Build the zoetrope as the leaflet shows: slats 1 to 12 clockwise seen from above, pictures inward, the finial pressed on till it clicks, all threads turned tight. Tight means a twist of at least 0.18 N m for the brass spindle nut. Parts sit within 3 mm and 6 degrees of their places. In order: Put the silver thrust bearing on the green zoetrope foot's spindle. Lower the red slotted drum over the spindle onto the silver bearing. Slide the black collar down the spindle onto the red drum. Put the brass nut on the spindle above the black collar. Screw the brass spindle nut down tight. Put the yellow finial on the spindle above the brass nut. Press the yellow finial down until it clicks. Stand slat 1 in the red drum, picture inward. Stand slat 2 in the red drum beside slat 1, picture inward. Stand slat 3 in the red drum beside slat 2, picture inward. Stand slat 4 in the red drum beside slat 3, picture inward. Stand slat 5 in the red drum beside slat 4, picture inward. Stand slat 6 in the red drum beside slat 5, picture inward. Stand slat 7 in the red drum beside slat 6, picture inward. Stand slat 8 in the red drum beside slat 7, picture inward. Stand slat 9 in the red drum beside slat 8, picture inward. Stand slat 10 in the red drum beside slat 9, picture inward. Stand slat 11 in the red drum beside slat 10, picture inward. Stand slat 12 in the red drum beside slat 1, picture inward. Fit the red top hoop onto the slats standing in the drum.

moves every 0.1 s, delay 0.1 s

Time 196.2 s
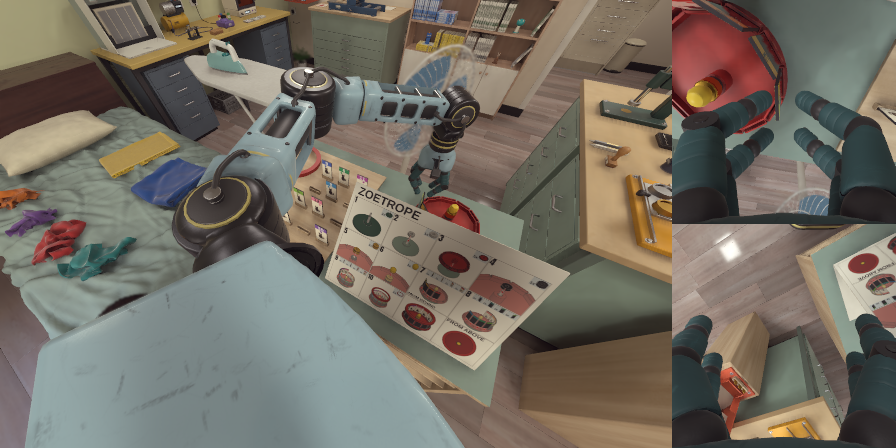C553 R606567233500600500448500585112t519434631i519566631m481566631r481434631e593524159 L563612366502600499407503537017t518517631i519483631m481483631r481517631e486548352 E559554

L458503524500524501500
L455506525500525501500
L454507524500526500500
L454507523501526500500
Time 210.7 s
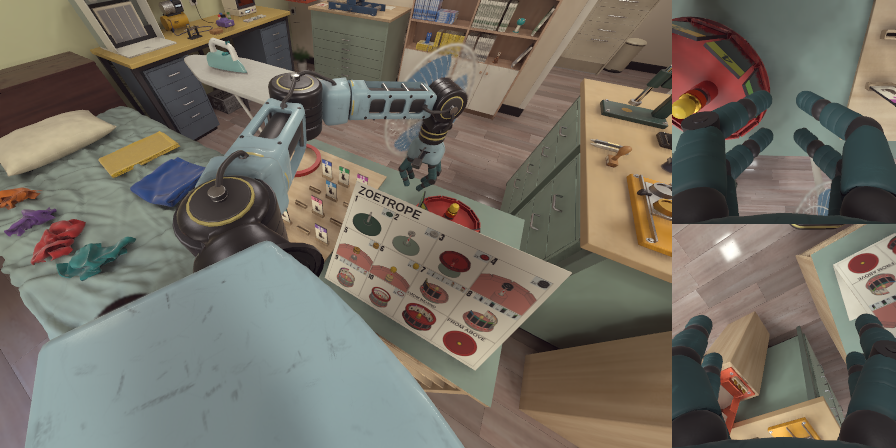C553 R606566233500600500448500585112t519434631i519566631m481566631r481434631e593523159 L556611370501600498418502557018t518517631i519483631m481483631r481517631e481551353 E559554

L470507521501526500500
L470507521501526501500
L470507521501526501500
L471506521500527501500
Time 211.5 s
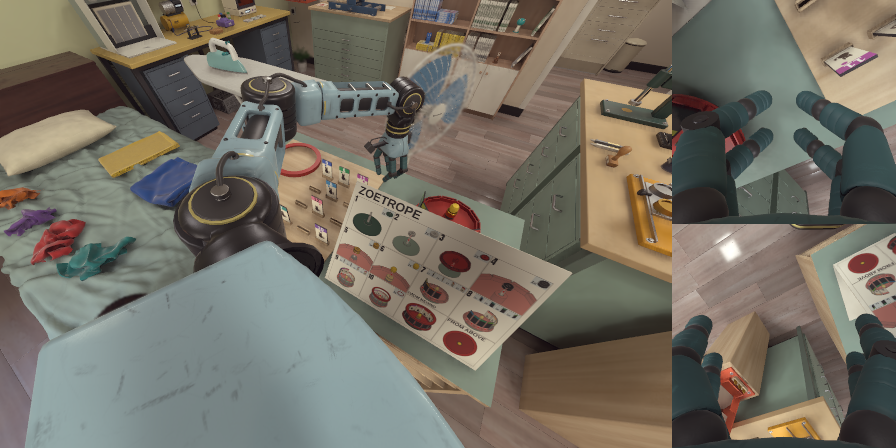C553 R606566233500600500448500585112t519434631i519566631m481566631r481434631e593523159 L539616384500600498461502592018t518517631i519483631m481483631r481517631e469552353 E559554

L471506521501526500500
L471506521501526500500
L470507521501526500500
L470507521501526500500
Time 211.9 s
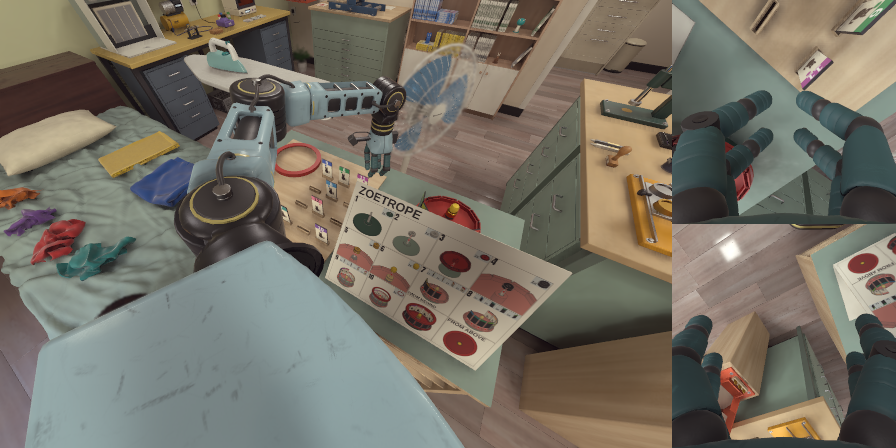C553 R606566233500600500448500585112t519434631i519566631m481566631r481434631e593523159 L530618391500600499487501599018t518517631i519483631m481483631r481517631e464552352 E559554

L470507521501526500500
L471506521501526500500
L471507521500527500500
L471506521500526500500
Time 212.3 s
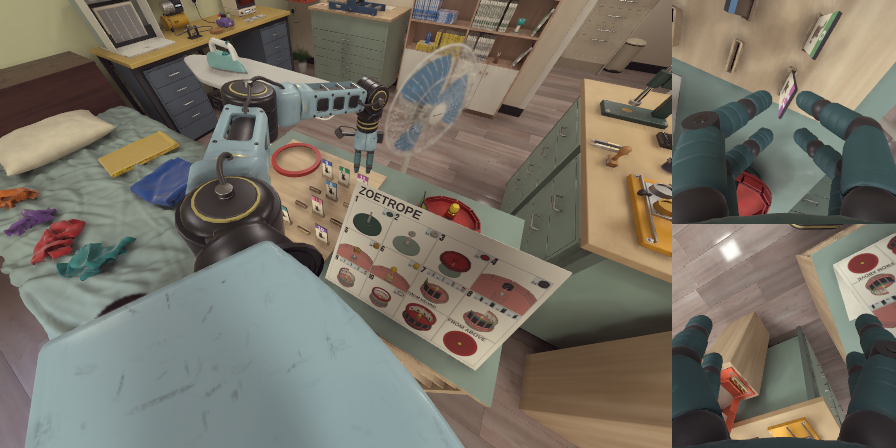C553 R606566233500600500448500585112t519434631i519566631m481566631r481434631e593523159 L521620398500600499515501599018t518517631i519483631m481483631r481517631e461553352 E559554

L471506521501526500500
L472506519501525500500
L476505516501521500500
L482503512501516500500
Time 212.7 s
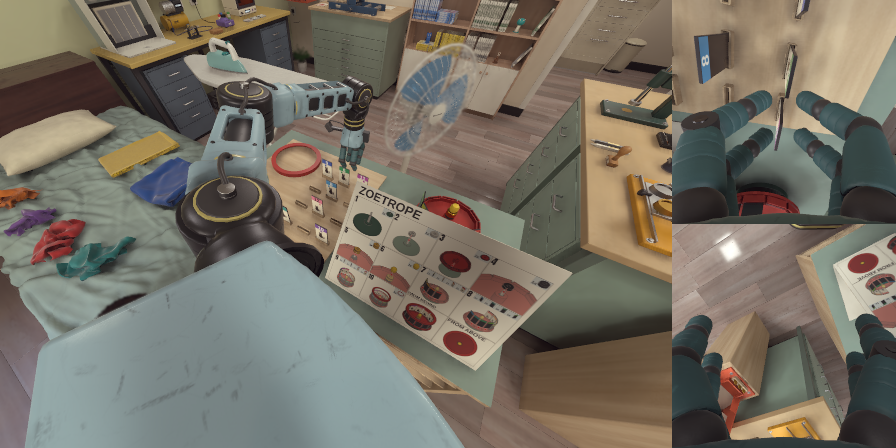C553 R606566233500600500448500585112t519434631i519566631m481566631r481434631e593523159 L513623405500600499542500591018t518517631i519483631m481483631r481517631e459553351 E559554

L489501507
hold
hold
hold
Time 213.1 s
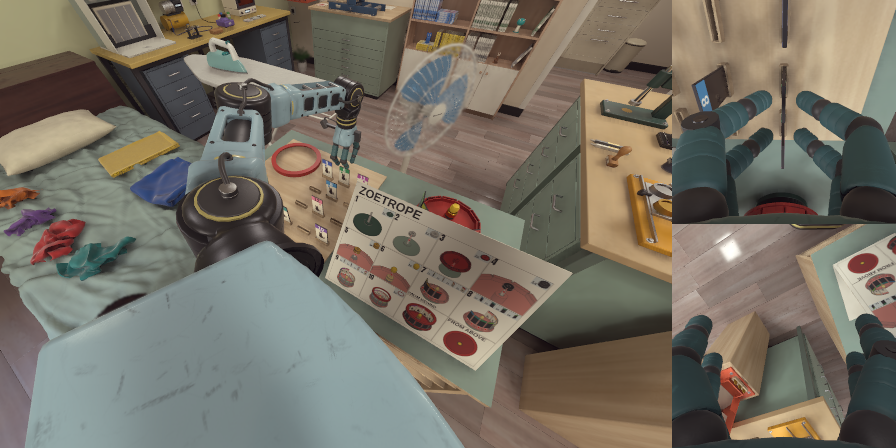C553 R606566233500600500448500585112t519434631i519566631m481566631r481434631e593523159 L508624408500600500554500584018t518517631i519483631m481483631r481517631e458554351 E559554

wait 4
L500499498
hold
hold
hold
L500508499
L500517499
L500527499
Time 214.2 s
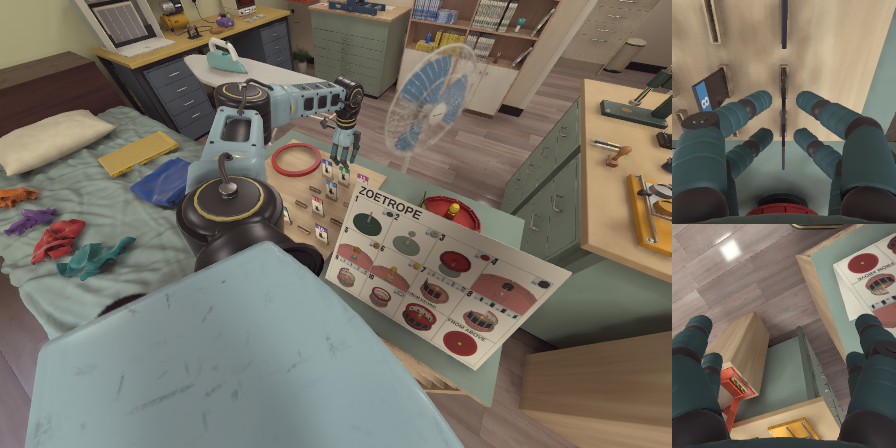C553 R606566233500600500448500585112t519434631i519566631m481566631r481434631e593523159 L508624408500600500554500584018t518517631i519483631m481483631r481517631e458554351 E559554

L500530498t500495500i500505500m500504500r500496500
L499525498
L500516498t500495500i500505500r500496500
L499508499t500495500i500505500m500504500r500496500
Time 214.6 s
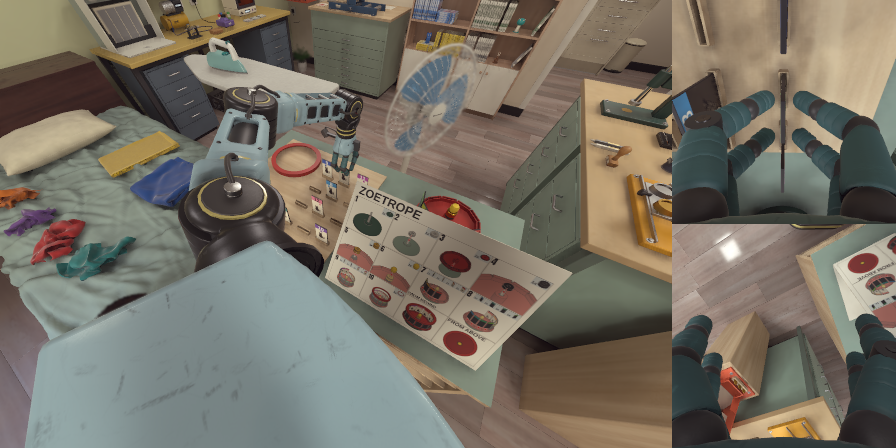C553 R606566233500600500448500585112t519434631i519566631m481566631r481434631e593523159 L508633408500600500554500584012t518514631i519486631m481485631r481514631e460556351 E559554

Lt500495500i500505500r500496500
Lt500495500i500505500m500504500r500496500
Lt500495500i500505500m500504500r500496500
Lt500500499i500500499r500496501
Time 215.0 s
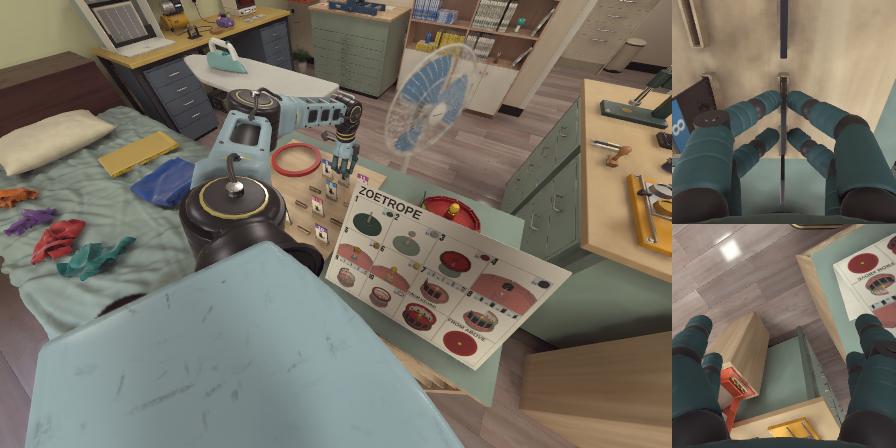C553 R606566233500600500448500585112t519434631i519566631m481566631r481434631e593523159 L508635408500600500554500584002t518508631i519490631m481489631r481510631e461557352 E559554

Lt500500499i500500499m500504500r500496500
Lt500495498i500507497m500504498r500496498
Lt500488495i500517493m500513494r500488493
L499497498t500483492i500524487m500521488r500479487
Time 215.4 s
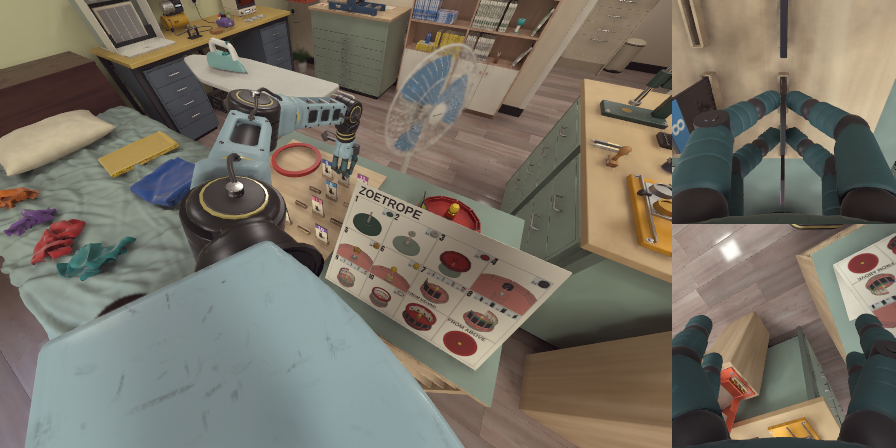C553 R606566233500600500448500585112t519434631i519566631m481566631r481434631e593523159 L508635408500600500554500584001t518508631i519490631m481491631r481508631e461557352 E559554

L499488498t500482491i500526485m500523487r500477486
L500474498t500483491
L500456499i500526485
L500440499
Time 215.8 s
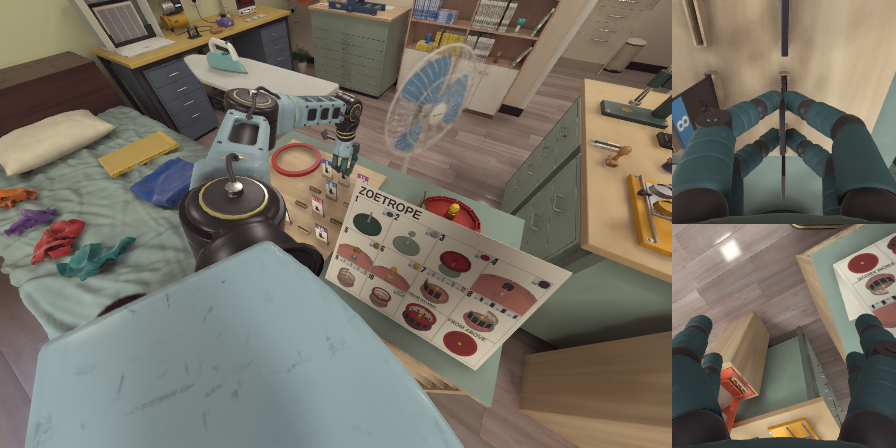C553 R606566233500600500448500585112t519434631i519566631m481566631r481434631e593523158 L508633408500600500554500584000t518506631i519492631m481492630r481506630e460556351 E559554

L501433498
Re500499501 L503432497500498500500e497484500
L510445493499494501500
L518460490499489501500
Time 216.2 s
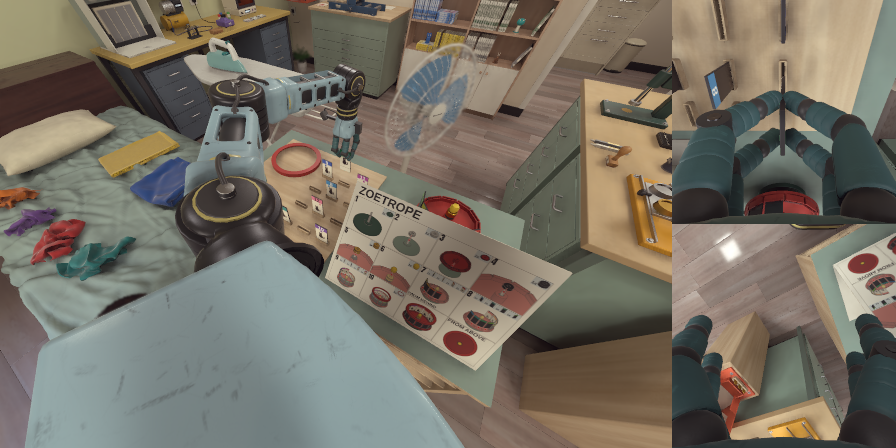C553 R606566233500600500448500585112t519434631i519566631m481566631r481434631e593523159 L509614408500600501554499584000t518506631i519492631m481492630r481506630e457552351 E559554

L528475484499484501500
L536485480500479500500
L542490478500476500500
L544492477500474500500
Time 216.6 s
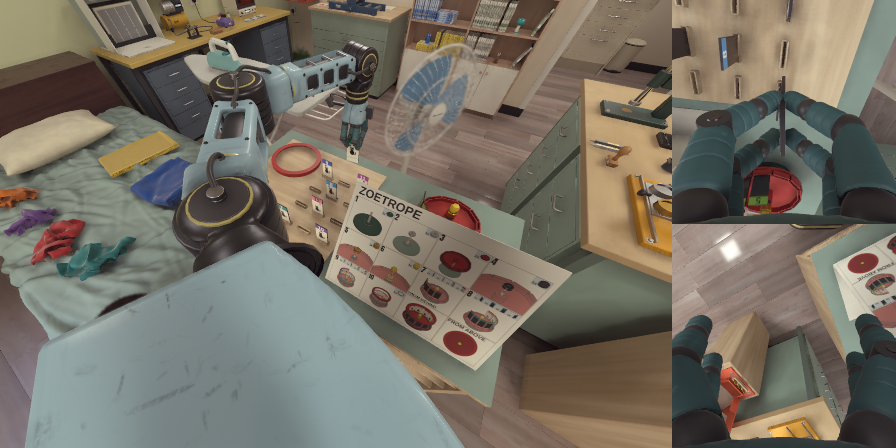C553 R606566233500600500448500585112t519434631i519566631m481566631r481434631e593523159 L516604404500600500541500591000t518506631i519492631m481492630r481506630e460549352 E559554

L546493476500473500500
L546493475500473500500
L546493475500473500500
L546493475500473499500
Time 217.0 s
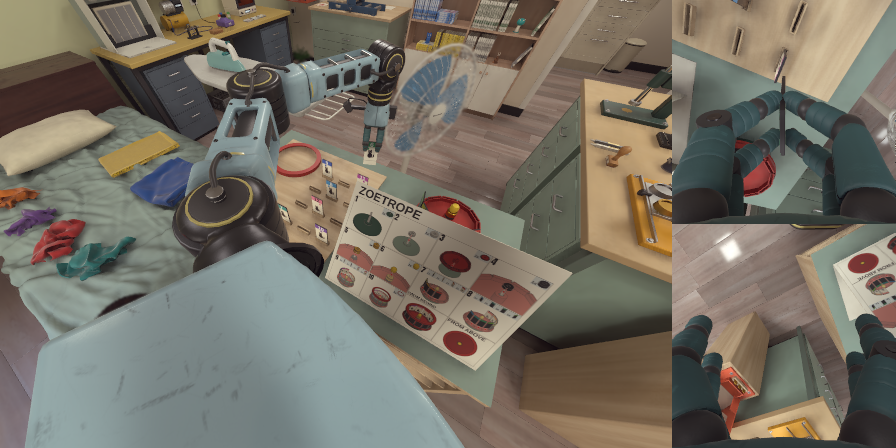C553 R606566233500600500448500585112t519434631i519566631m481566631r481434631e593523159 L529602398499600500514500599000t518506631i519492631m481492630r481506630e467549353 E559554

L546493476500473499500
L546493476500473499500
L546493476500473500500e537495496
L546494476500472500500e540494495
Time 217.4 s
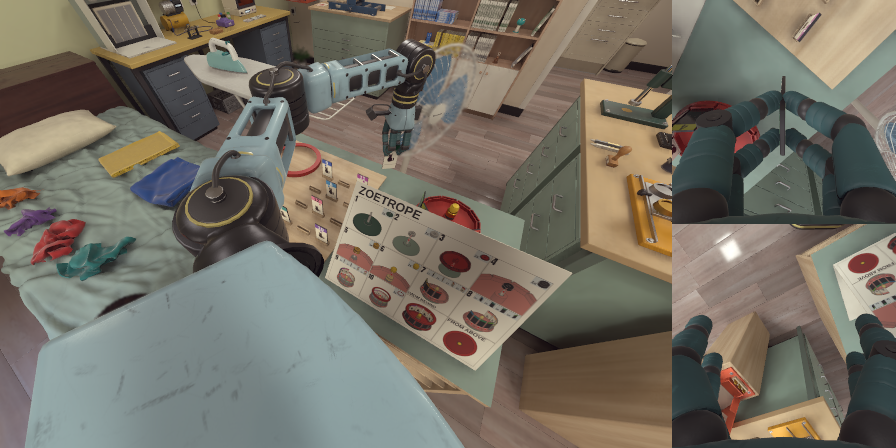C553 R606566233500600500448500585112t519434631i519566631m481566631r481434631e593523159 L544600390500600500485500599000t518506631i519492631m481492630r481506630e477549353 E559554

L546494476500473500500
L545494476500473499500
L543494477500474499500
L539496479501476499500
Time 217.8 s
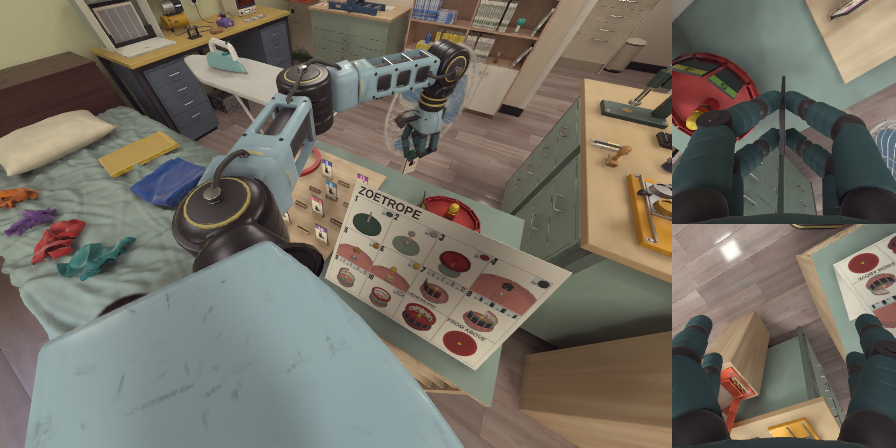C553 R606566233500600500448500585112t519434631i519566631m481566631r481434631e593523159 L558599384499600500458500591000t518506631i519492631m481492630r481506630e488547351 E559554

L530505483501482500500
L521518488501487500500
L512536492
L505550496
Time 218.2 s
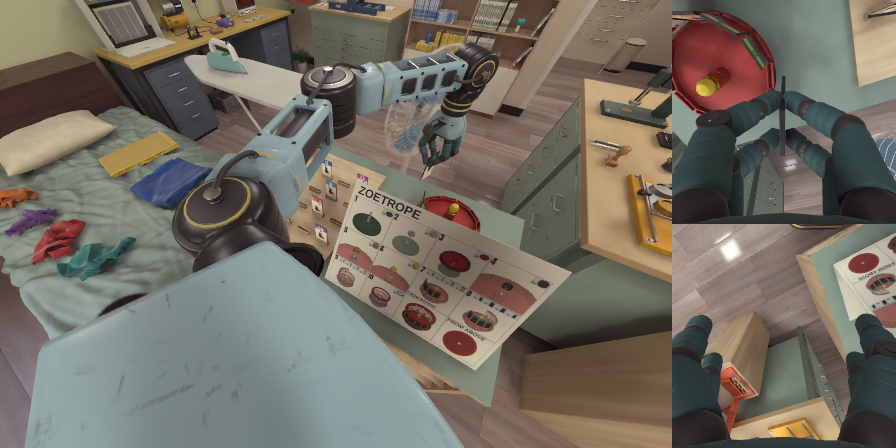C553 R606566233500600500448500585112t519434631i519566631m481566631r481434631e593523159 L568600378499600500439499579000t518506631i519492631m481492630r481506630e498547349 E559554

L501550498
L499542499
L498527499500500499500
L498515499
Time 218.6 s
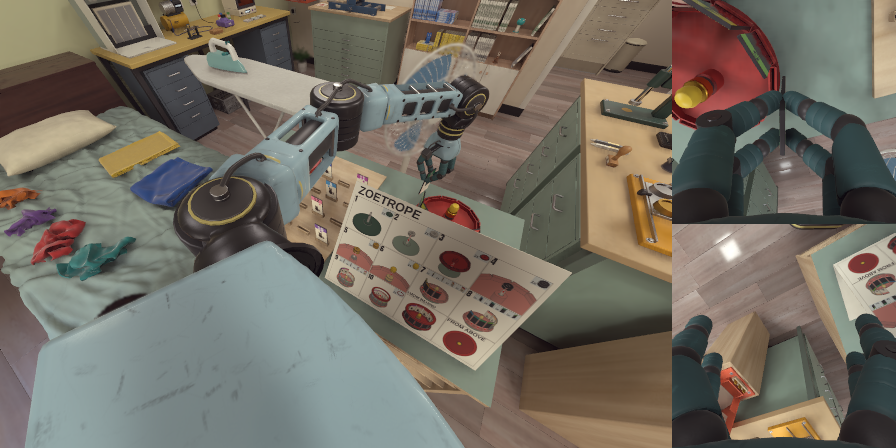C553 R606566233500600500448500585112t519434631i519566631m481566631r481434631e593523158 L570614377499600500436499577000t518506631i519492631m481492630r481506630e500553348 E559554

hold
hold
L499500499
hold
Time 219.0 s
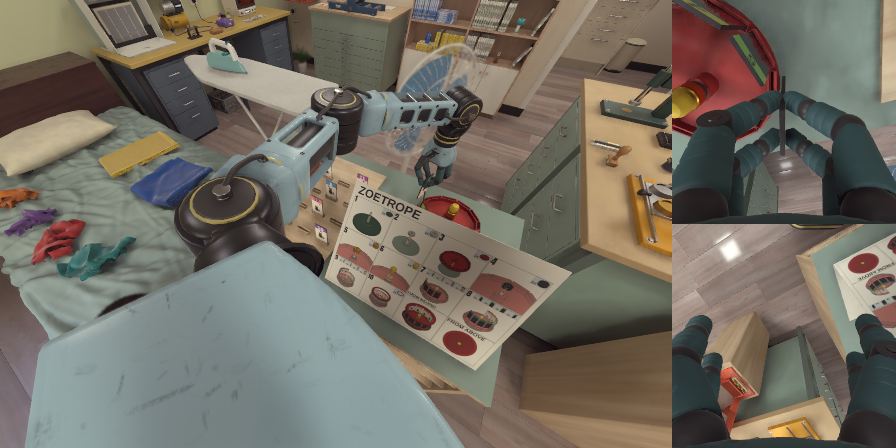C553 R606566233500600500448500585112t519434631i519566631m481566631r481434631e593523159 L570618377500600500436500577000t518506631i519492631m481492630r481506630e499554348 E559554

hold
L500499498t500484492m500523486
L501500496
L503501495499501500500
L504502494
L504502494499502500500
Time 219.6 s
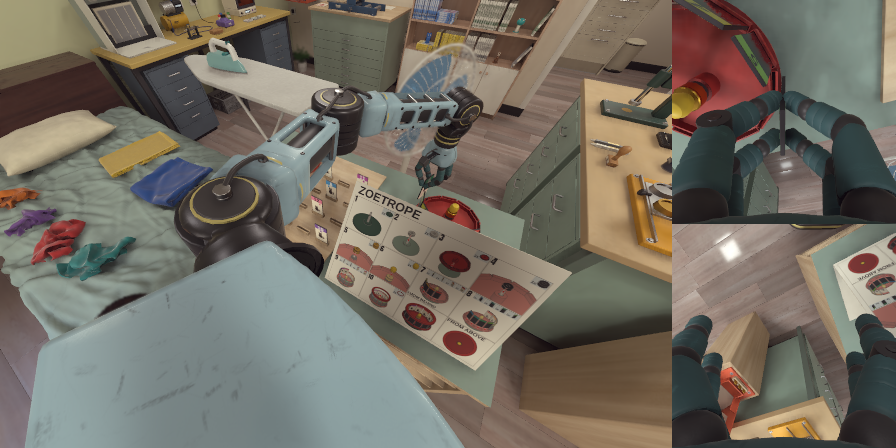C553 R606566233500600500448500585112t519434631i519566631m481566631r481434631e593523159 L571618377500600500437500577000t518506631i519492631m481492630r481506630e500555348 E559554

L504503494499502499500
L503503495
L502505496
L501505497
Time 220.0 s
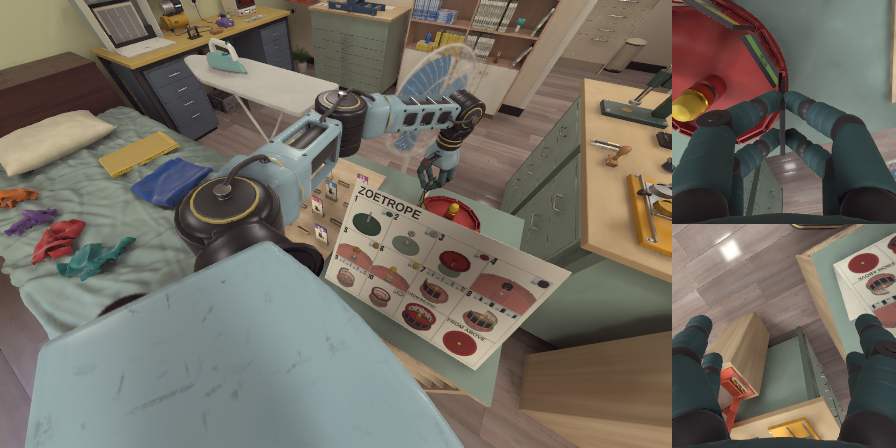C553 R606566233500600500448500585112t519434631i519566631m481566631r481434631e593523159 L572619375500600499438501579000t518506631i519492631m481492630r481506630e501555347 E559554

L501506497
L500506498
L499507498
L499507499
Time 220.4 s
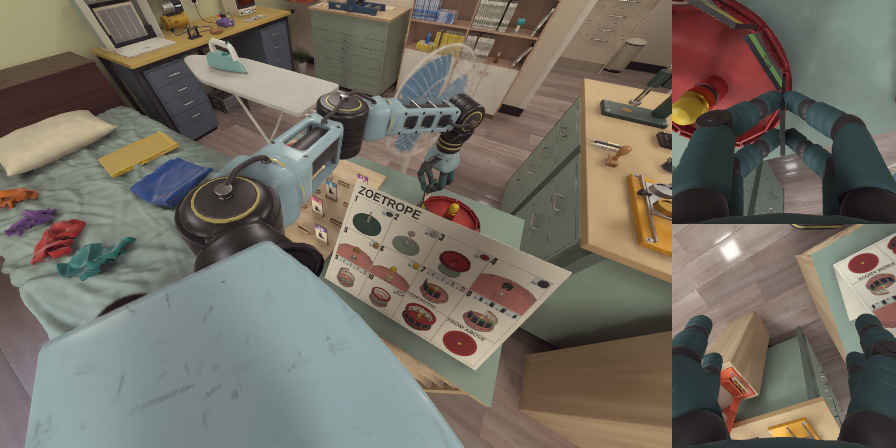C553 R606566233500600500448500585112t519434631i519566631m481566631r481434631e593523159 L573621375501600498438502579000t518506631i519492631m481492630r481506630e502556347 E559554

L499507499
L499507499
L499506499
L499506499
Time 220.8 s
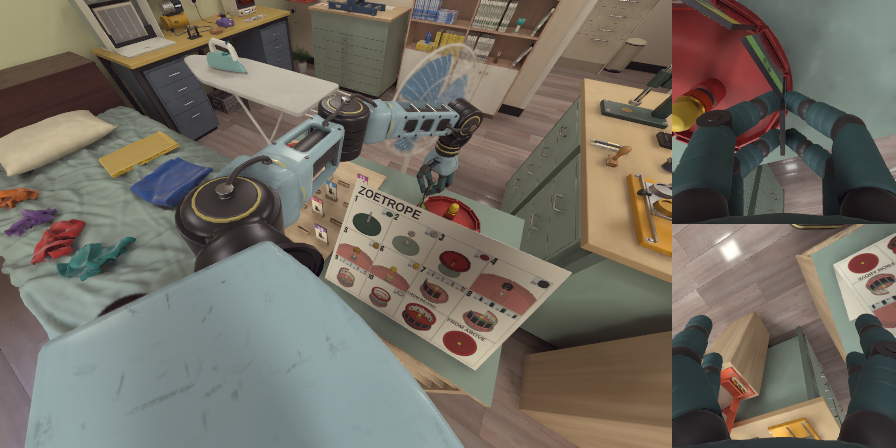C553 R606566233500600500448500585112t519434631i519566631m481566631r481434631e593523159 L573624375501600498438502579000t518506631i519492631m481492630r481506630e502557346 E559554

hold
hold
hold
hold
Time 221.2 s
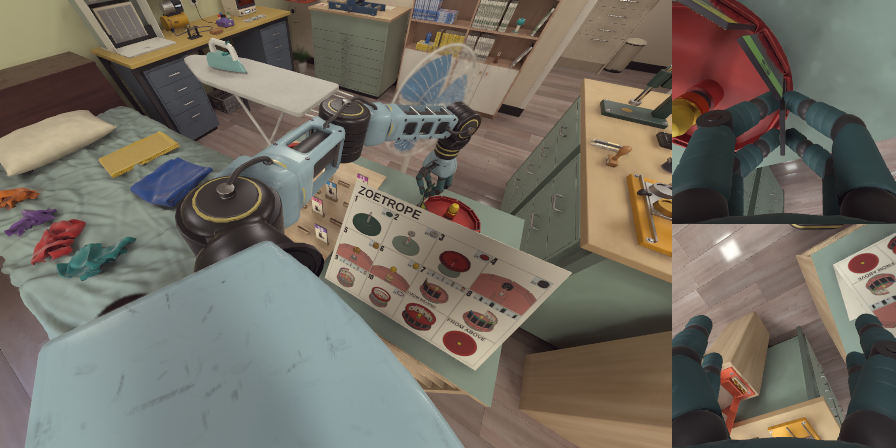C553 R606566233500600500448500585112t519434631i519566631m481566631r481434631e593523159 L573625375501600498438502579000t518506631i519492631m481492630r481506630e502558346 E559554

hold
hold
L498500500
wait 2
L498499499
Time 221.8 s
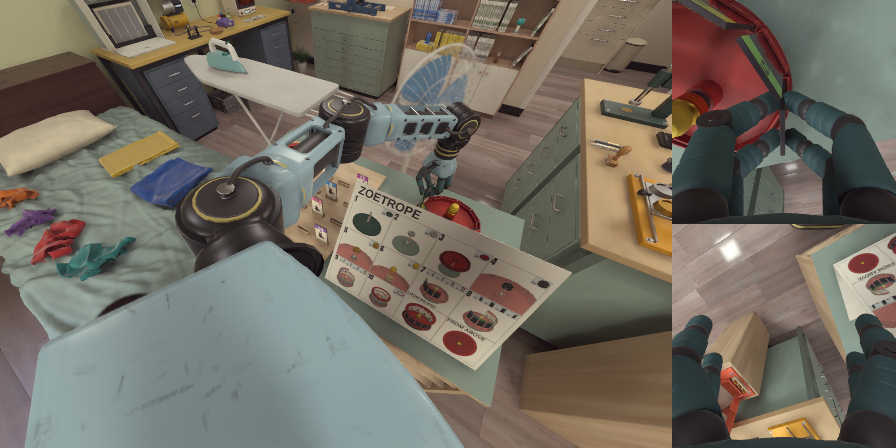C553 R606566233500600500448500585112t519434631i519566631m481566631r481434631e593523159 L573625375501600498438502579000t518506631i519492631m481492630r481506630e502558346 E559554

hold
hold
hold
L494499495500493500500
L490499490500485500500
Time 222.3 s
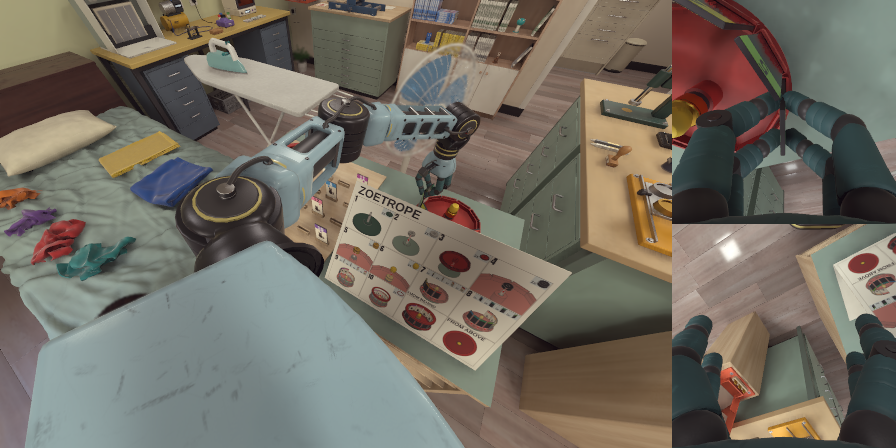C553 R606566233500600500448500585112t519434631i519566631m481566631r481434631e593523159 L573625375501600498438502579000t518506631i519492631m481492630r481506630e502558346 E559554

L486499486500478500500
L485499484500474500500
L485500482499473500500
L487500481499473500500
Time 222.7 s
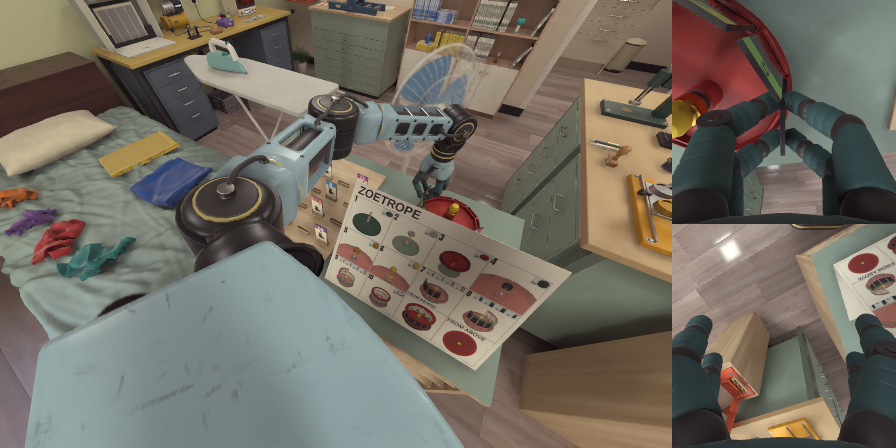C553 R606566233500600500448500585112t519434631i519566631m481566631r481434631e593523159 L569625372501600499425501566000t518506631i519492631m481492630r481506630e497557348 E559554

L488500480499473500500
L490499481499475500500t500488495i500520490m500518491r500482490
L492499486500481500500t500496498i500507497m500506497r500494497
Lt500501500i500499500m500499500r500501500
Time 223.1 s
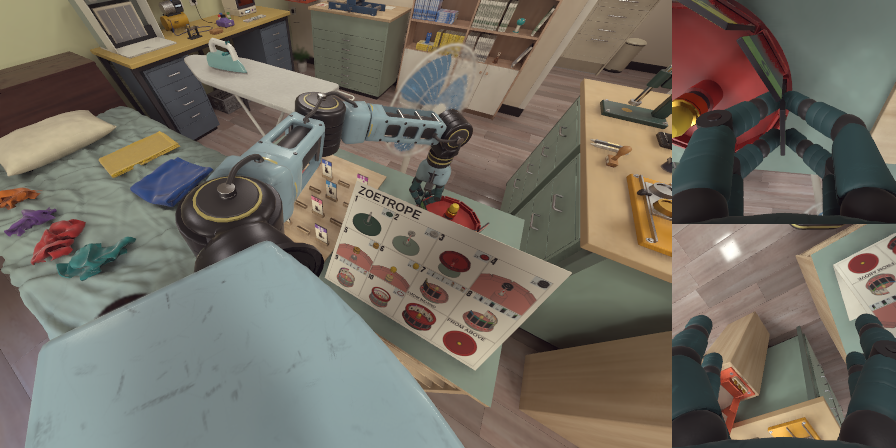C553 R606566233500600500448500585112t519434631i519566631m481566631r481434631e593523159 L566625366502600499409502542000t518506631i519492631m481492630r481506630e491557350 E559554

Lt500503500i500497500m500497500r500503500
Lt500505500i500495500m500495500r500505500
Lt500510499i500491499m500491500r500510500
Lt500508500i500494500r500507501
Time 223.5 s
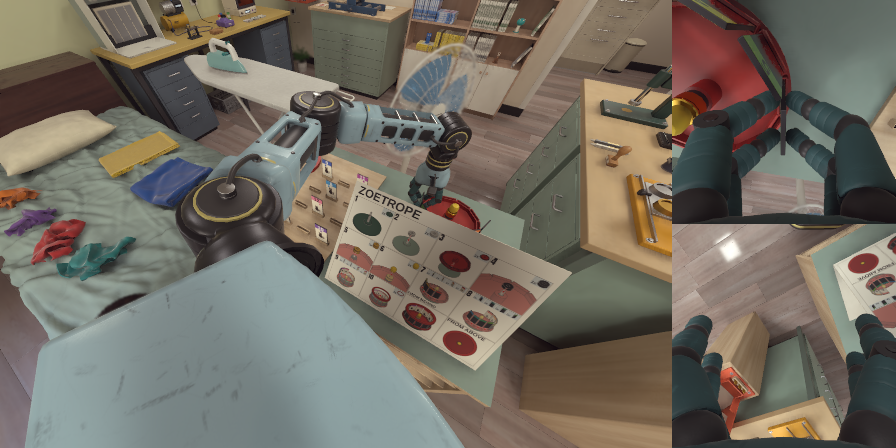C553 R606566233500600500448500585112t519434631i519566631m481566631r481434631e593523159 L565625364502600499406502533005t518510631i519489631m481489630r481510630e490557351 E559554

Lm500497501
Lt500501500
Lr500501500
hold
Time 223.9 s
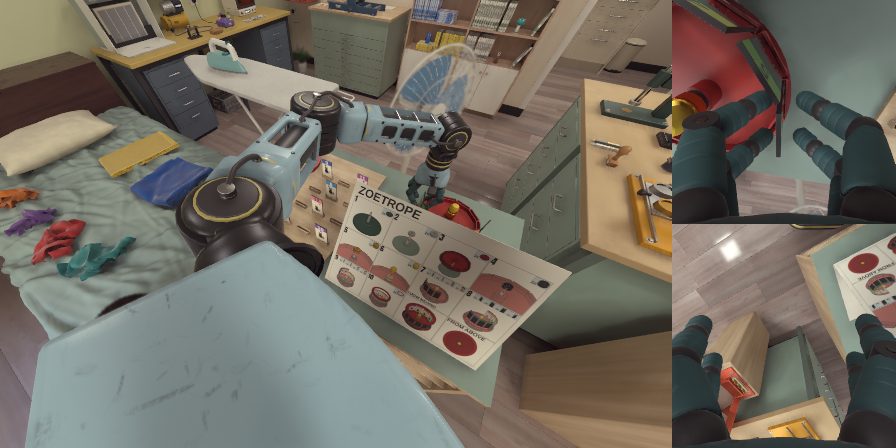C553 R606566233500600500448500585112t519434631i519566631m481566631r481434631e593523159 L565625364502600499406502533018t518517631i519483631m481483631r481516631e490557351 E559554

hold
hold
L499489499
L499477499
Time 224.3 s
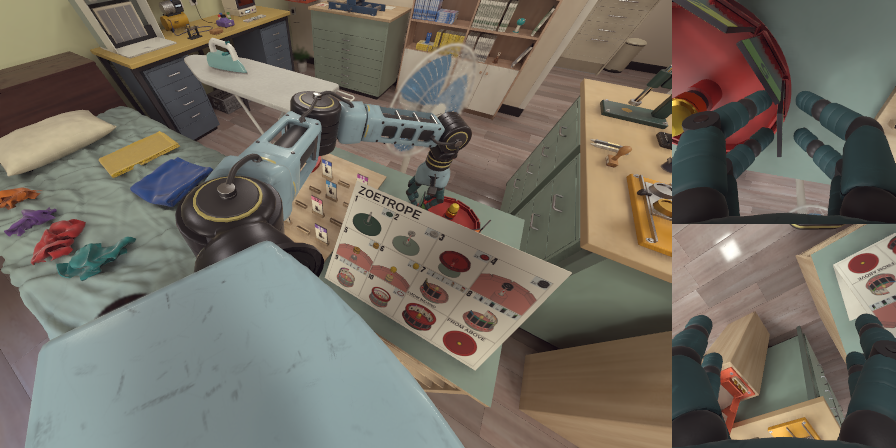C553 R606566233500600500448500585112t519434631i519566631m481566631r481434631e593523159 L565625364502600499406502533018t518517631i519483631m481483631r481517631e490557351 E559554

L498463500500501500500
L495456502500502500500
L488461507500506500500
L479472513500510501500
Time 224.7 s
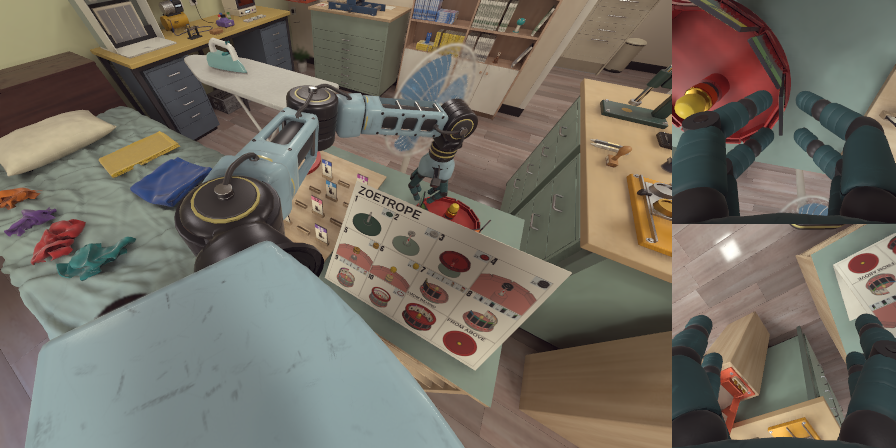C553 R606566233500600500448500585112t519434631i519566631m481566631r481434631e593523159 L565617364502600499406502534018t518517631i519483631m481483631r481517631e488554351 E559554

L468486520500515501500e475493504
L458496527500520501500e468496504
L451503530500523500500e464497504
L447506531500525500500
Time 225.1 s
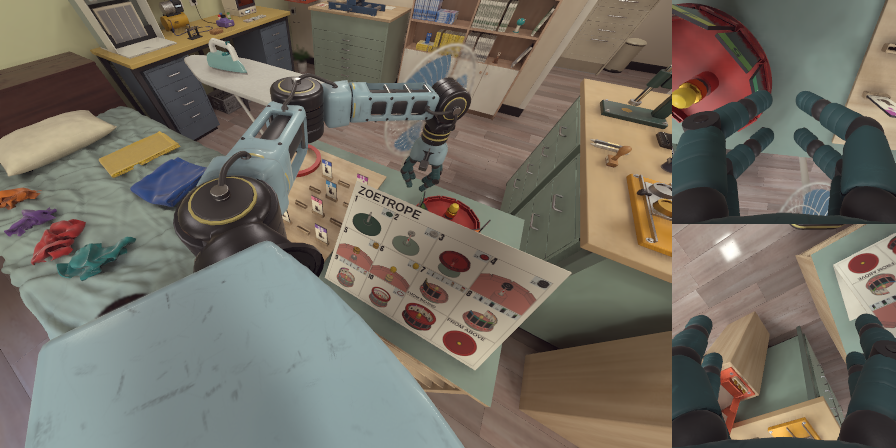C553 R606566233500600500448500585112t519434631i519566631m481566631r481434631e593523159 L557610370501600499411502546018t518517631i519483631m481483631r481517631e481552353 E559554

L445507528500526501500
L445507525500526501500
L445507521500526501500
L445507518500526501500
